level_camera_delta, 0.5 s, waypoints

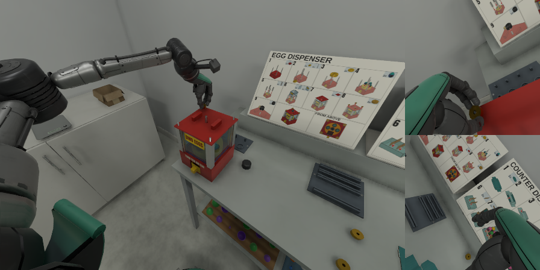R 570 223 97, -1 100 0, 16 1 99, 96, tips 15 -12 123, 24 106 124, 6 106 126, -10 41 66, -22 39 60. L -9 284 521, -3 100 -3, -51 -5 -86, 18, tips 16 -29 124, 23 -61 124, 6 -63 124, -10 -40 60, -21 -40 54. Base. Head 25 34. Camera 1309, -3 65 76, 100 5 0

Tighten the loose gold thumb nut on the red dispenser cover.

R500500500500500500499t500500500i500500500m500500500r500500499l500500500 L503500501498617496485t499487496i499505498m500504498r499498497l500499498 B500500500 E499500
